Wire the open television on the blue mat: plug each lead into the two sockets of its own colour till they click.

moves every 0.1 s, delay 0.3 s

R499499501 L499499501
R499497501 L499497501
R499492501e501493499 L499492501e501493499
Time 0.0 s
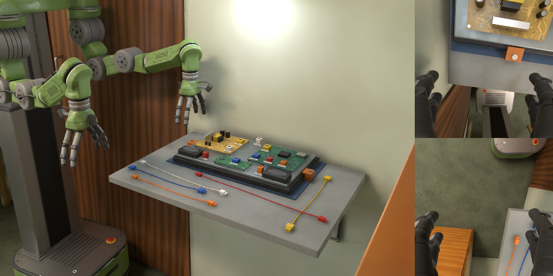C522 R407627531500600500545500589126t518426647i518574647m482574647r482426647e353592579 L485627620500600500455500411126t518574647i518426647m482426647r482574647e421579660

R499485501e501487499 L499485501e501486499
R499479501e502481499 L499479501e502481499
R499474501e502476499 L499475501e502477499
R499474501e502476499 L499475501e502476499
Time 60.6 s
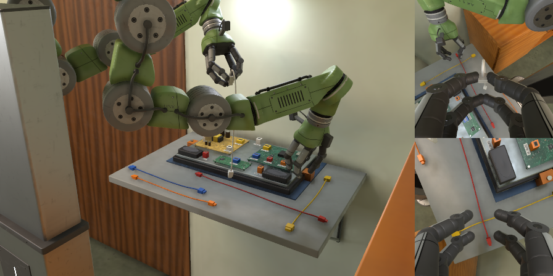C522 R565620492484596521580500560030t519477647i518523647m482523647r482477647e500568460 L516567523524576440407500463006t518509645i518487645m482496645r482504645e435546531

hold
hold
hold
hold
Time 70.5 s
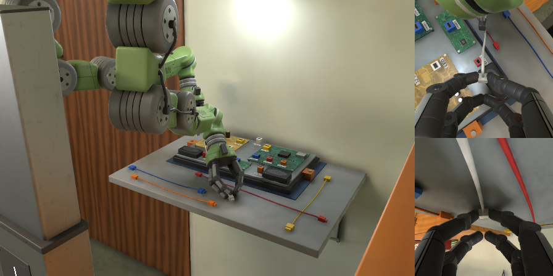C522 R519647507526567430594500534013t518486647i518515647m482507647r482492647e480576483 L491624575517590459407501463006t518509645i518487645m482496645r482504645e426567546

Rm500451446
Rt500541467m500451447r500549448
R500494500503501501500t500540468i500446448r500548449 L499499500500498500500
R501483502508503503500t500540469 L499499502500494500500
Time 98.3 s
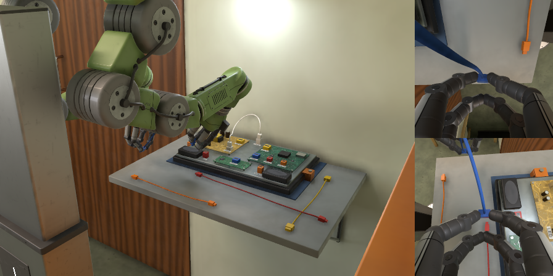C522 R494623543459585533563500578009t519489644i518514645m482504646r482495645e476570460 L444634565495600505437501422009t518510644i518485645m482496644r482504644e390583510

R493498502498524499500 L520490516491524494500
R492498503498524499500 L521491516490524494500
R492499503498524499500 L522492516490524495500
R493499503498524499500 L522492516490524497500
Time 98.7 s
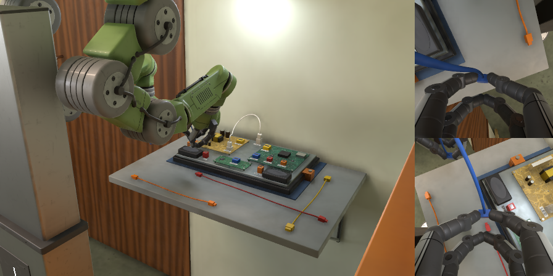C522 R492621544474586543586501550009t519489644i518514645m482504646r482495645e470571451 L452629572505600491414500449009t518510644i518485645m482496644r482504644e398582519

R493499504498524499500 L524491516489524498500
R492499505498524500500e501501496 L526491516489523498500e534469540
R492498505498522500500e502502499 L525489516490522499500e534465538
R494497504499519500500 L522489513492519500500e532470533
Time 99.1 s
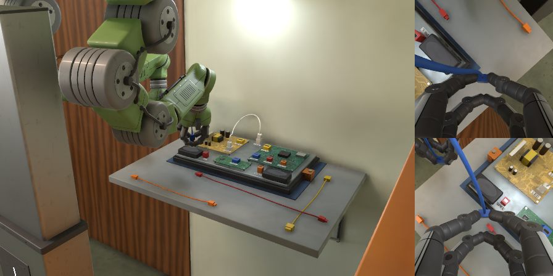C522 R489621546492588546599500517009t519489644i518514645m482504646r482495645e467570445 L462626579504597474401500484009t518510644i518485645m482496644r482504644e410576534

R495497503499515500500 L518489510494515500500
R495497503499511501500 L514490508496510500500
R496497501499507500500 L508492504498506500500i500554451
Rt500537474i500447449
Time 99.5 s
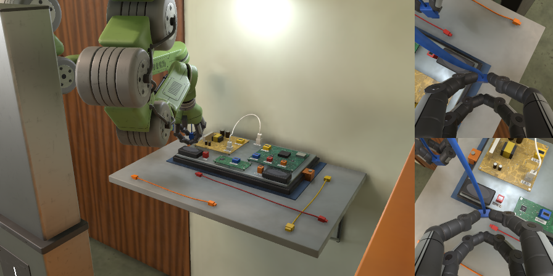C522 R487620548506589544599500486009t519489644i518514645m482504646r482495645e468570444 L472622585494591460401500515009t518510644i518485645m482496644r482504644e424562550

R499499499
hold
hold
L500500500500500500500 B501498495
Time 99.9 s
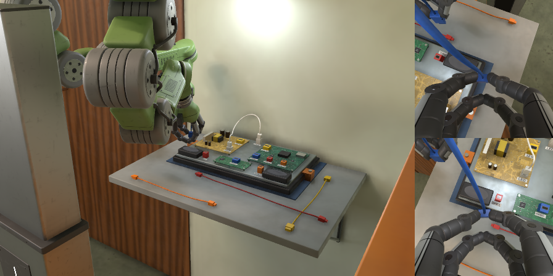C522 R487620549510590543597500477009t519489644i518514645m482504646r482495645e469570446 L475620587490590457403500523009t518510644i518485645m482496644r482504644e430557556

B504495483
B508490466
B511486450
B513483439
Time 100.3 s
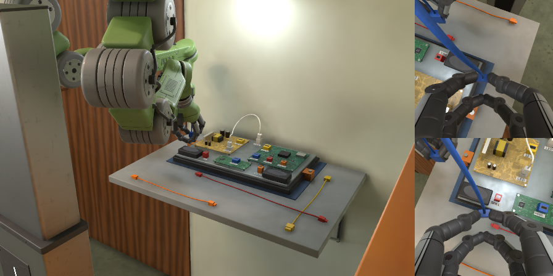C522 R488620548511590543597500476009t519489644i518514645m482504646r482495645e469570446 L477620586490590457403500524009t518510644i518485645m482496644r482504644e431557555

B514482434
B513482435
B512483440
B510486451
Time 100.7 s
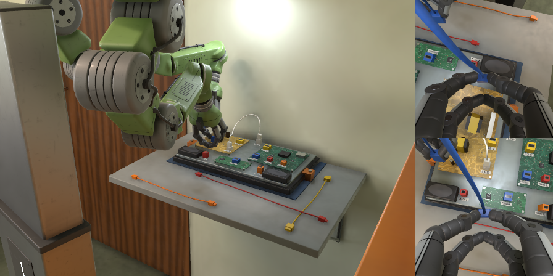C522 R508620537517590540592500462009t519489644i518514645m482504646r482495645e473570439 L503620576484590459408500538009t518510644i518485645m482496644r482504644e450557553

B507491466
B503496483
hold
hold
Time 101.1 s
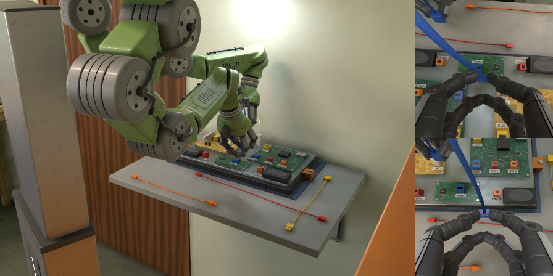C522 R527620520523590537585500447009t519489644i518514645m482504646r482495645e476570429 L529620559477590463415500553009t518510644i518485645m482496644r482504644e474557546

Lt501462472i500554450
hold
hold
hold
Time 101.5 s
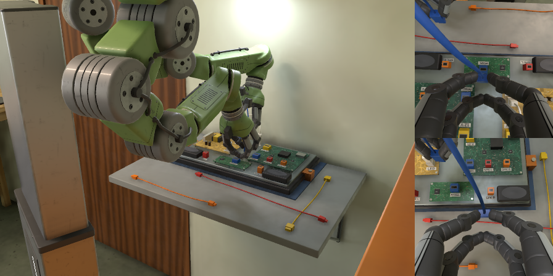C522 R528620519524590537584500446009t519489644i518514645m482504646r482495645e477570428 L530620558476590463416500554009t518510644i518485645m482496644r482504644e478557544

hold
hold
hold
R498505499e500506501 L498507499e501499501
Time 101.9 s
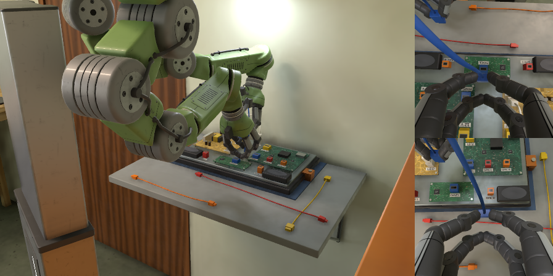C522 R528620519524590537584500446009t519489644i518514645m482504646r482495645e477570428 L531620558476590463416500554009t519510644i518485645m482496644r482504644e478557544

R499512499500501500500 L499515499
R500516499 L500520499500501500500
R499517499 L500521499
R499514499 L499519499
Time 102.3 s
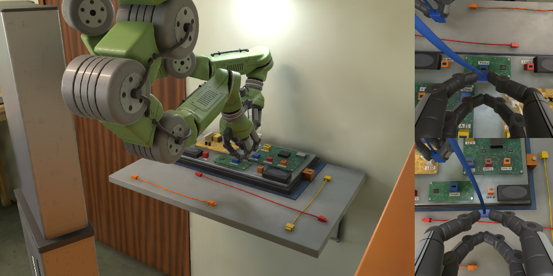C522 R528621518524590537584500445009t519489644i518514645m482504646r482495645e477571428 L531622558476590463416500554009t519510644i518485645m482496644r482504644e478557544

R499510499 L498513499
R499504499 L498506499
L498502499
Re501517501 Le501508501
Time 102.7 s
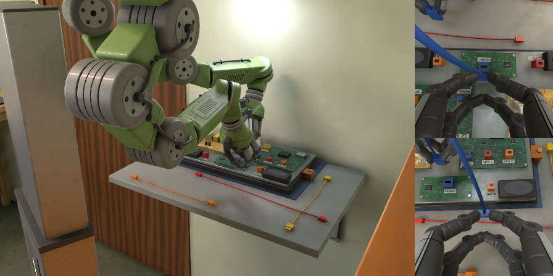C522 R528628518524590536583500445009t519489644i518514645m482504646r482495645e477573427 L531630558476590463417500555009t519510644i518485645m482496644r482504644e479562545

Re501516502 Le501508500
hold
hold
Rt500537475i500447448 Lt499462473
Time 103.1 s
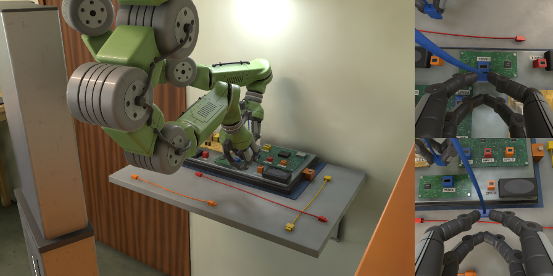C522 R528629518524590537583500445009t519489644i518514645m482504646r482495645e476576427 L531632558476590463417500555009t519510644i518485645m482496644r482504644e478564544

hold
R498499499
hold
hold
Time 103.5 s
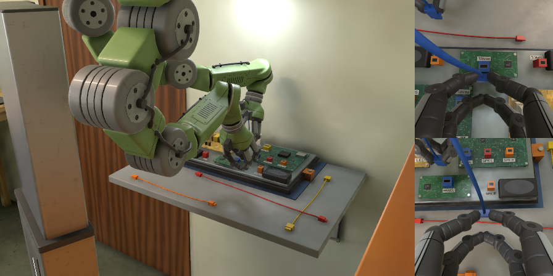C522 R528629518524590536583500445009t519488645i518514645m482504646r482495645e477577427 L531632558476590463417500555009t519511645i518485645m482496644r482504644e478565544

hold
L495501495498499501500
L491503490497498503500
L490505489496498503500
L492506491497499502500
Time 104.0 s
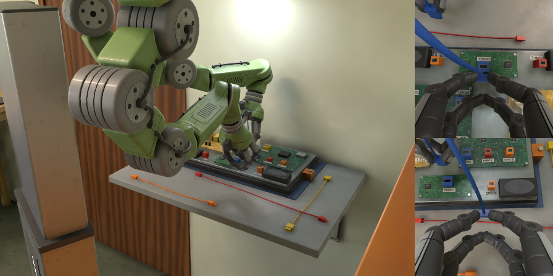C522 R528629518524590536583500445009t519488645i518514645m482504646r482495645e476577427 L531632558476590463417500555009t518511645i518485645m482496644r482504644e478565544

L495506494498499501500
L497506496
L498506498
L498506499
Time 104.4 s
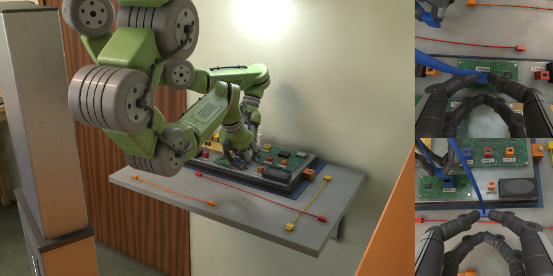C522 R528629518524590536583500445009t519488645i518514645m482504646r482495645e476577427 L527634554474587458415500553009t518511645i518485645m482496644r482504644e477566544

L496504500
L494502501
L496503499
L500503497
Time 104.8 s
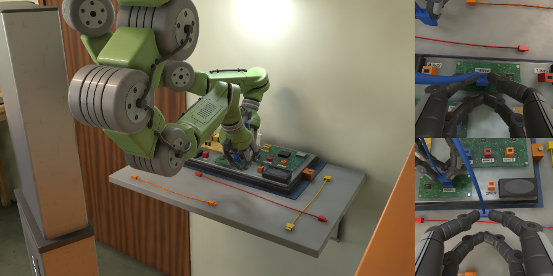C522 R528629518524590536583500445009t519488645i518514645m482504646r482495645e476577427 L527636553474587458415500553009t519510645i518485645m482496644r482504644e477567543

L503503496
L504503496
L500504498502500499500i501554449
L496504500505500497500
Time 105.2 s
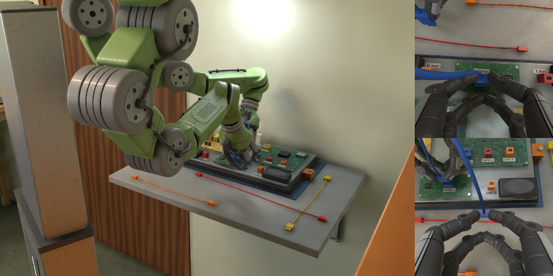C522 R528629518524590537583500445009t519488645i518514645m482504646r482495645e476577427 L526636553474587458415500553009t519511645i518485645m482496644r482504644e476567543

L495504500508500495500
L496505500510500494500
L496506501511500494500
R499500501 L495507501510500495500t499461470i500553452
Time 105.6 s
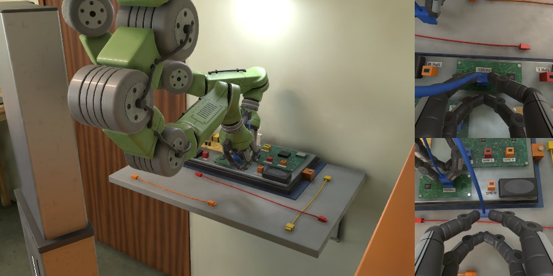C522 R528629518524590537583500445009t519488645i518514645m482504646r482495645e477577427 L527637553476589461415500553009t519510644i518485645m482496644r482504644e475568542

L495509501506499497500
R500500502 L495512501
L495513501
L495514501t500463472
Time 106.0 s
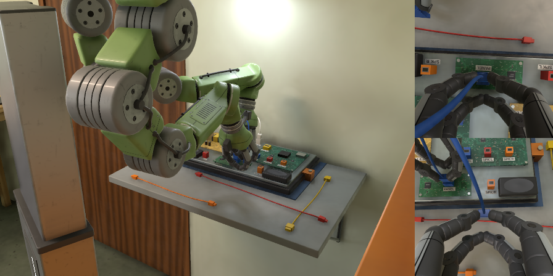C522 R528629517524590537583500445009t519488645i518514645m482504646r482495645e477577427 L527637552484595474415501553009t519510644i518485645m482496644r482504644e468574537

L496513500
L495512498
hold
hold
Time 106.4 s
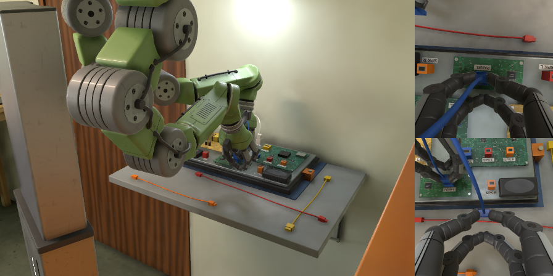C522 R528629518524590537583500445009t519488645i518514645m482504646r482495645e477577427 L527638553485595474415501552009t519508643i518483645m482496644r482504644e467575536

L495511498
L496507499t500480489i500535482m500531479r500469479
L499501500t500499500i500501501m500501500r500499500
L500497500502500501500t500501500i500500501m500499500r500501500
L500497500t500501500i500499500
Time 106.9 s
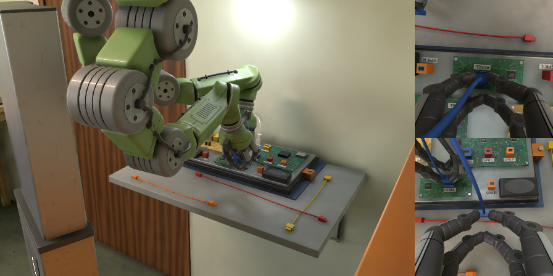C522 R528629518524590537583500445009t519488645i518514645m482504646r482495645e477577428 L526638553486595474415502552009t519508643i518483645m482496644r482504644e467575536

R500499504 L501492502t500501499i500499499m500499499r500501499
R502499511 L504482507501500501500t500501499i500499499m500499499r500501499
R506499522 L510471516502500501500t500511501i500492500m500487501r500513501
R510498535 L516464525503500499500t500511502m500485501r500515501
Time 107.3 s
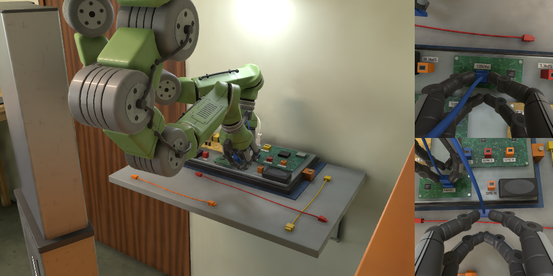C522 R528629518524590536583500445009t519488645i518514645m482504646r482495645e477578427 L527637553484595475415500552015t519511644i518481647m482493645r482507645e467575536

R513497544 L520464532506500497500t500508503i500495501m500487502r500513502
R514498547 L523466536511500493500t499503502i500500501m500493501r500507501
R512501542 L522471534514500491500t499502501i500502500
R509504532 L518474529514500492500m500498500r500502500
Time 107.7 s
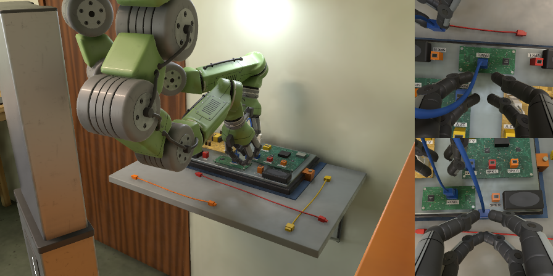C522 R531628528524590536583500445009t519488645i518514645m482504646r482495645e481578436 L531626560484596477415499552029t519520644i518475646m482484646r482516646e472567539

R505506520 L514479522511500494500
R502508510 L511483516507500495500i500501500
R501507504 L506489509504500497500
L502496503
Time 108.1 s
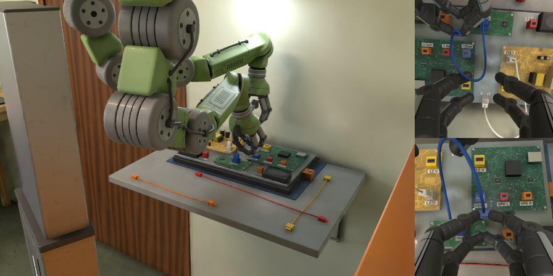C522 R537629546524590536583500445009t519488645i518514645m482504646r482495645e489577453 L541614575495600494415498552032t518524646i518475647m482477647r482523647e477563543

L500499500501500500500
R499500499t500539470i500448453 L499499499
hold
R500500502501500499500
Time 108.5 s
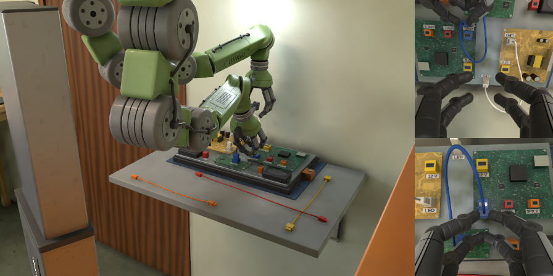C522 R538632549524590536583500445009t519488645i518514645m482504646r482495645e490577456 L545609580499600501415499552032t518524646i518476646m482476646r482524646e478562544

R504502506502499499500
R505504508503499499500
R505505508503500498500
R503506506502500498500
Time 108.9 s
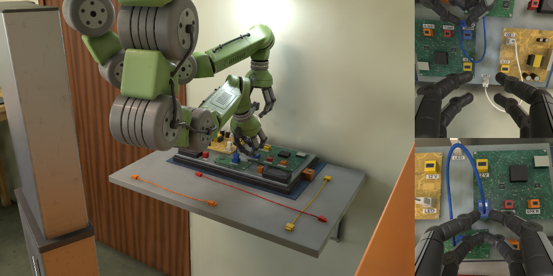C522 R538632550525590537583500445009t519489644i518514645m482504646r482495645e490578456 L545609580499600501415498552032t518524646i518476646m482476646r482524646e478562544

R501507503
R500506501
R500506499501500500500
R501505498
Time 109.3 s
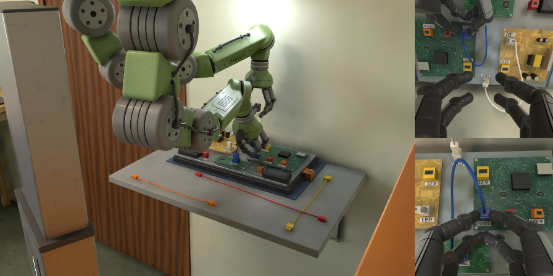C522 R540634553526588540584500446009t519489644i518514645m482504646r482495645e491579458 L545609580499600501415498552032t518524646i518476646m482476646r482524646e478562544

R502504497
R502503497
R499503499
R497503501
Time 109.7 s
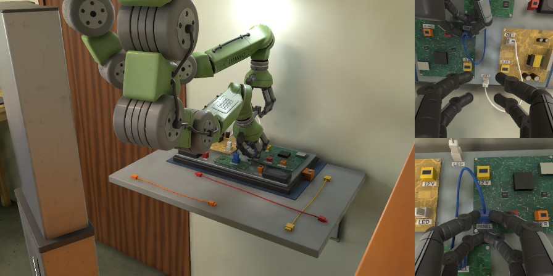C522 R540636554526587541584501446009t519489644i518514645m482504646r482495645e491579458 L545609580499600501415498552032t518524646i518476646m482476646r482524646e478562544

R495503502
R495503500498500501500
R498504497496500502500
R500505496494500504500
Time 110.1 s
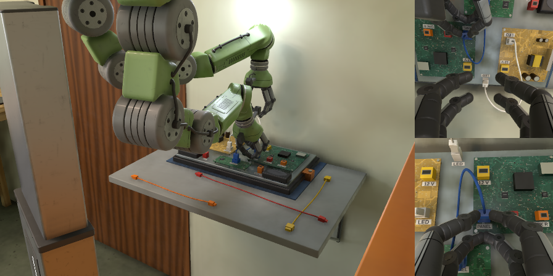C522 R540636554526587541584501446009t519489644i518514645m482504646r482495645e491580458 L545609580499600501415498552032t518524646i518476646m482476646r482524646e478562544

R499505496491500505500
R499506495489500506500
R499508495489499507500
R499510495492500506500
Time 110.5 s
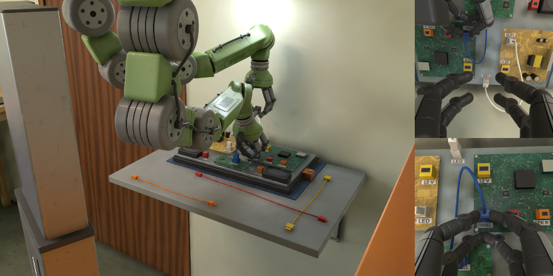C522 R540636554524589538584501445009t519489644i518514645m482504646r482495645e492578460 L545609580499600501415498552032t518524646i518476646m482476646r482524646e478562544

R498511495495500503500
R499507497
R499508497
R499508497
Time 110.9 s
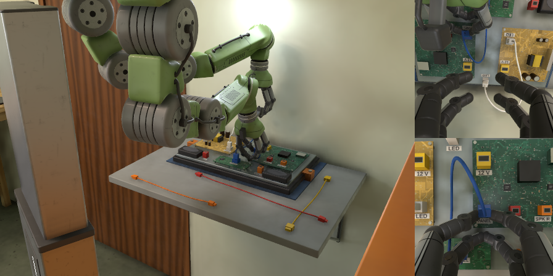C522 R539638553517595527584501446009t519489644i518514645m482504646r482495645e495575466 L545609580499600501415498552032t518524646i518476646m482476646r482524646e478562544

R500508498
R500507498
hold
hold
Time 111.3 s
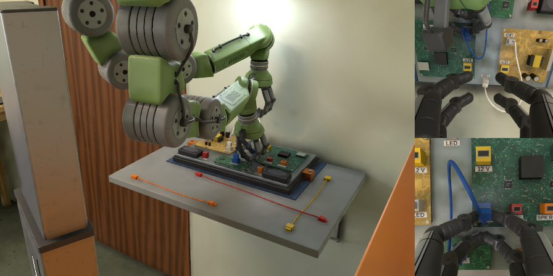C522 R539639552516595526584500446009t519489644i518514645m482504646r482495645e496575467 L544609580499600501415498552032t518524646i518476646m482476646r482524646e478562544

R500504499
R500500500
R502500502
R503501504
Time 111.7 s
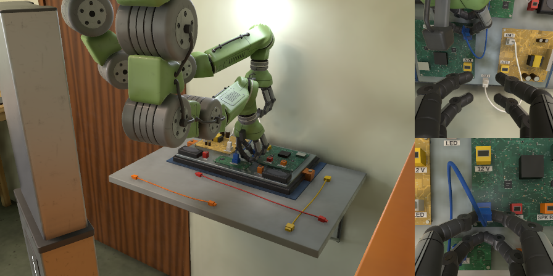C522 R539639552516595526584501446009t519489644i518514645m482504646r482495645e496575467 L544609580499600501415498552032t518524646i518476646m482476646r482524646e478562544

R502502503
R502504502
R501506501
R501508500
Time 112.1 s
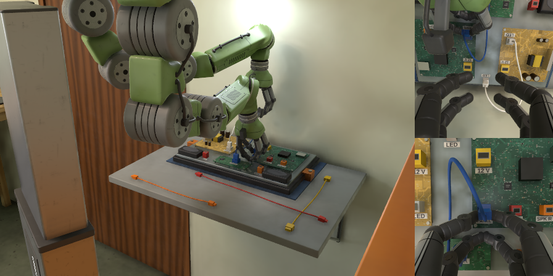C522 R539639553516595525584500446009t519489644i518514645m482504646r482495645e496574468 L545609580499600501415498552032t518524646i518476646m482476646r482524646e478562544

R500511499
R499514498
R500515498
R500516497
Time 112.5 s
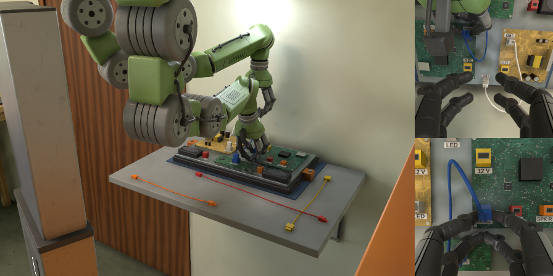C522 R539639553516595526584500446009t518489644i518514645m482504646r482495645e496574468 L544609580499600501415498552032t518524646i518476646m482476646r482524646e479561544

hold
hold
hold
R500510499
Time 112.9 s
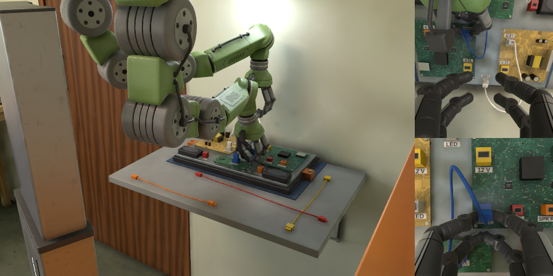C522 R539640553517595527584500446009t519490643i518515644m482504646r482495645e496575467 L544609580499600501415498552032t518524646i518476646m482476646r482524646e479561544

R500505500
R500504501
R501503501
R503503500
R505504498
